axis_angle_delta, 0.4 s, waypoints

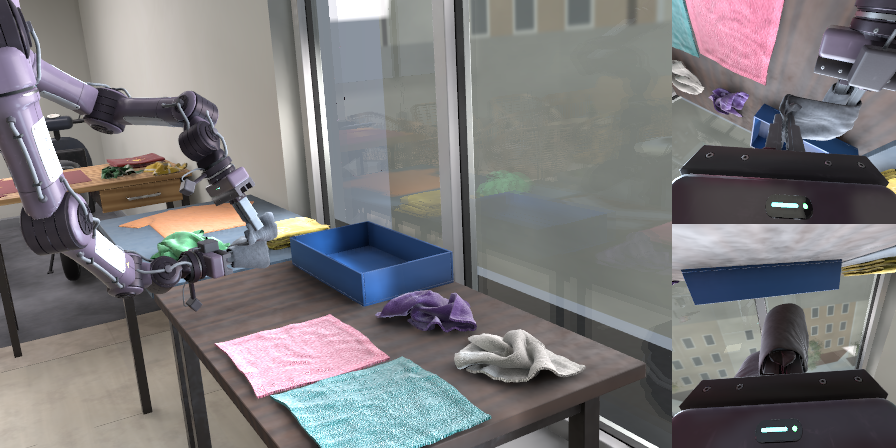R 519 59 129, 98 20 1, -20 98 0, 5. L 517 -15 202, 40 -22 -89, -18 93 -31, 5. Base. Camera 49 -1334 544, 43 87 -25, 88 -46 -8

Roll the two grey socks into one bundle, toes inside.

right position: 0.0 0.0 0.0; rotation: -0.96 -0.29 0.07 0.2; gripper: 0.0
left position: -0.4 -0.4 -0.9; rotation: 0.15 0.77 -0.62 5.8; gripper: 0.0
base: 0.0 0.0 0.0
